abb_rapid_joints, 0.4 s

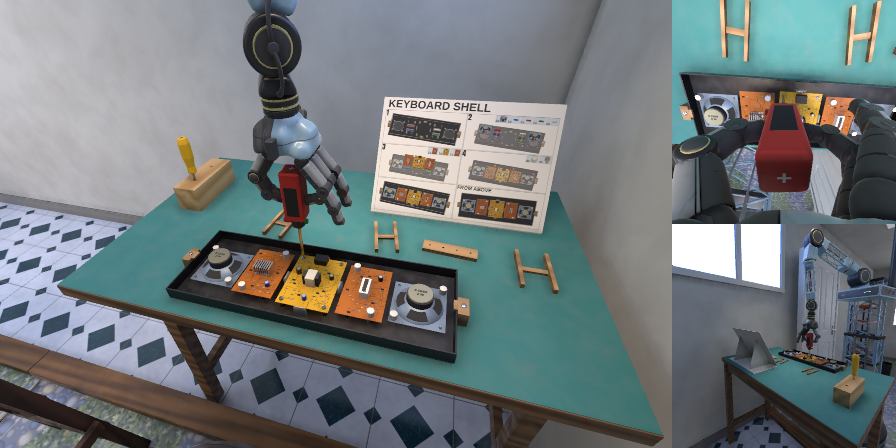R joints 13 60 5 124 39 -7 28, 523 -66 172, 2 -1 -100, 23 -97 1, 35, tips 0 -31 157, 30 94 176, 0 28 159, -30 95 176. Torso joints 910. Base. Camera 87 -413 523, 69 41 -60, 48 -88 -4
MoveAbsJ [12.6,60.3,4.8,124.2,39.1,-6.9,27.6], vmax, fine, tool0;
g_MoveTo 35.3;
Set_thumb [0.0,-30.7,156.8];
Set_index [30.3,93.9,176.2];
Set_middle [0.0,27.8,159.1];
Set_ring [-30.3,95.0,176.2];
Set_torso [910.3];
Set_base [0.0,0.0,0.0];

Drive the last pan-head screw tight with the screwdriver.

MoveAbsJ [12.6,60.3,4.8,124.4,38.3,-7.2,27.0], vmax, fine, tool0;
g_MoveTo 20.3;
Set_thumb [0.0,-15.5,151.1];
Set_index [30.3,94.0,176.2];
Set_middle [0.0,2.5,147.7];
Set_ring [-30.3,95.0,176.1];
